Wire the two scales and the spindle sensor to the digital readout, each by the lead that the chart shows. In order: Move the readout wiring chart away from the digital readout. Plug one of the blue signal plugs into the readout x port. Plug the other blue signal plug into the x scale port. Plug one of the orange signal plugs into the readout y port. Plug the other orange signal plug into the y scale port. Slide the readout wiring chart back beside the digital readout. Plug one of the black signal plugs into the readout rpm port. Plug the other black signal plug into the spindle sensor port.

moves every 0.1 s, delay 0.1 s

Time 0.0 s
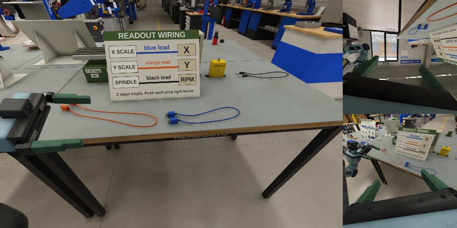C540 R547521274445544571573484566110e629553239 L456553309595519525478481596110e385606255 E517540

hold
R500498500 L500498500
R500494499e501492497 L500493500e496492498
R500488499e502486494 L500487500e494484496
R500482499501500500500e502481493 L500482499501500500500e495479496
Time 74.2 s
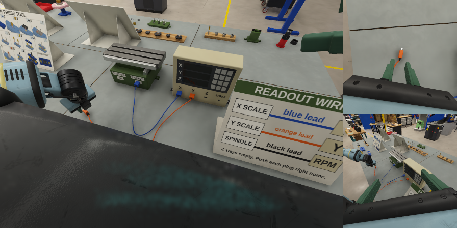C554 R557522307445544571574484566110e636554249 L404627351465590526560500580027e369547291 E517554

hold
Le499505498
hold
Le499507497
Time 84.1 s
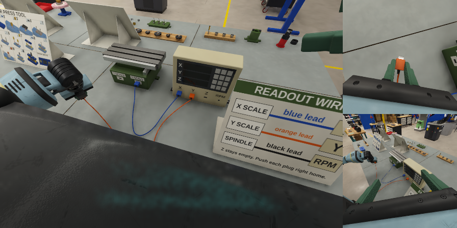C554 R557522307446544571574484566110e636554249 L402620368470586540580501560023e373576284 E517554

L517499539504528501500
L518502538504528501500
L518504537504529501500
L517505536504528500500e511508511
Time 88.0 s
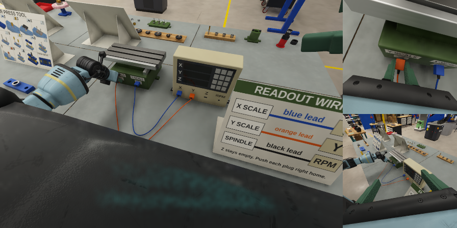C554 R557522307446544571574484566110e636554249 L431633406518580557595501470023e393585303 E517554

L503500509501500499500
L503500509
hold
hold
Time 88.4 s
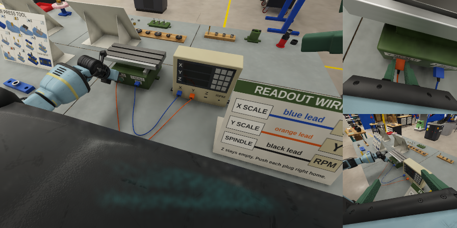C554 R557522307446544571574484566110e636554249 L431633407518580557595500470023e394585304 E517554

L501500503
L501500500
L500500500
L500500499
hold
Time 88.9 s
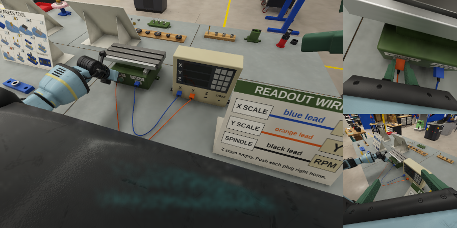C554 R557522307445544571574484566110e636554249 L431633407518579558595500470023e393585302 E517554

hold
L500500499500500500513
hold
hold
L500500500
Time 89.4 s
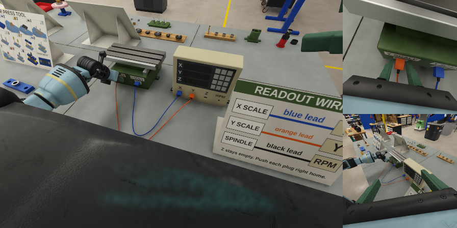C554 R557522307445544571574484566110e636554249 L431633407518579558595500470036e393585302 E517554

hold
hold
R491492491500494508500 L499488495
R482483482499488516500 L498475491499500500500
R477474475498483522500 L498464493498498501500
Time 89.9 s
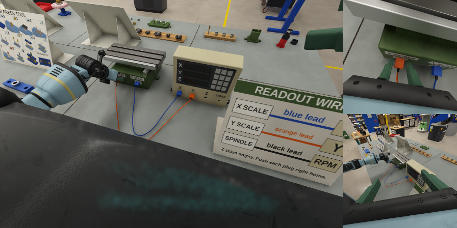C554 R553518303435537566569493572110e635557249 L430628405518580558595500470036e390583301 E517554

R477467470498480527500 L501459496498496502500
R484461468498480530500 L503457496497494503500
R492457467497481530500 L506457494496493503500
R501455466497481531500 L508457491495492503500e506489512
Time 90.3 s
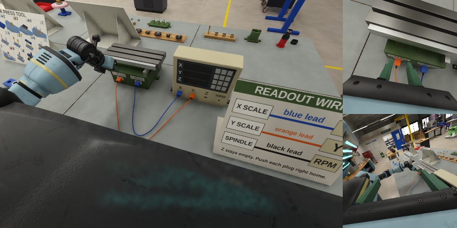C554 R546502290410506542543520588110e631566253 L431609402510582556598503478036e389576304 E517554

R509454466497482531500 L510459488495491503500e510491514
R517453468496482531500 L514461486494490503500
R524453470496482531500e478521516 L517462484494490503500
R532455472496483532500e478520515 L520466481493489503500
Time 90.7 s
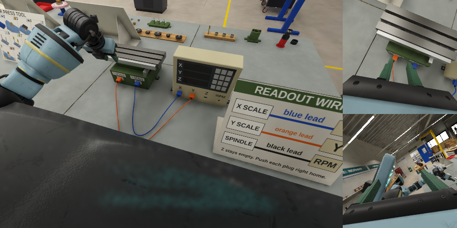C554 R553482276408464518504537593110e623576258 L437592396499587550599506492036e394572311 E517554

R539456474496484532500e481516512 L522469479492488504500e519480521
R548458477496485533500e484513509 L525470477492487504500e517471521
R555460480496486533500e488510506 L526471476492487503500e518468520
R561466486497489533500 L528477476491487503500e520470518
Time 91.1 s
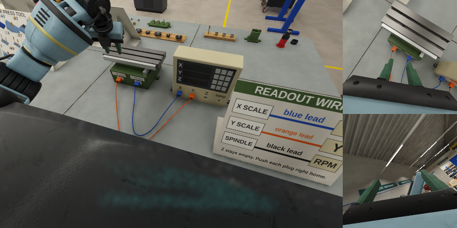C554 R573464265433425504465535587110e617582262 L447578386485591538599511510036e401561320 E517554

R564470490498493533500 L529480476491487502500e520467516
R570476492500498533500 L531482475491487501500e518457514
R575482491501503534500 L532482474491487501500e519450511
R578489489502506536500 L533483473490486501500e523452509
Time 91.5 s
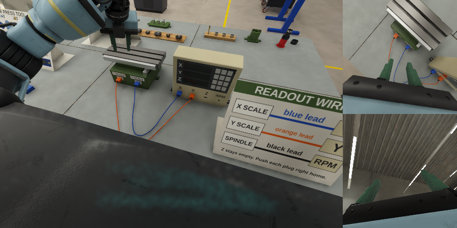C554 R603453261477403502449514585110e620584256 L460570375476595522595517528036e409543325 E517554

R578496487503507536500 L535483472490485501500e527457507
R574504496498501534500 L536487473490485501500e530465505
R568510507494493532500 L537487474491486500509e531471503
R558515520489487530500 L538488474491486499500e532476502
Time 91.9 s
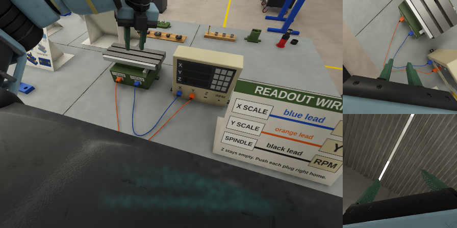C554 R635454259526404505449490585110e630582241 L475564363472596504586523545042e422527328 E517554

R548521532485483528500 L538491474490486499500e532480501
R539527539482482526500 L539492474490486498500e532478499
R532533543479483524500 L540492474491486498500e531476496
R524539543476485523500 L541492475491486498500e532476494
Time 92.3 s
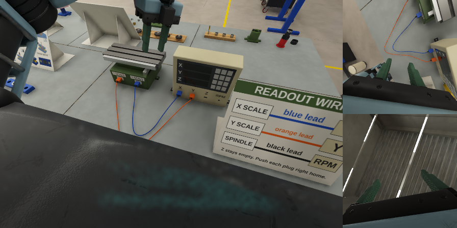C554 R653465275555425537433486573110e637577228 L492560352475595484575530559045e436517328 E517554

R517545541474486522500 L542493476491486497500e532478492
R508550538473487521500 L542494477491486497500e531483492
R501553534472487520500 L542494477491486496500e529493495
R495556530470487518500 L543496478491486496500e526503498
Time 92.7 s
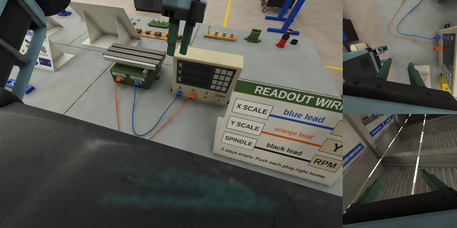C554 R658486291562466571423490563110e641571217 L510557342484593467563535569045e450511325 E517554

R489556522470487516500e505485483 L543495479492486496500e524505498
R483559515469487515500e504488486 L543497479492486496500e524507498
R478558507469486514500 L544496480492486495500e522507498
R473555500469485513500 L545496481492485494500e521507497
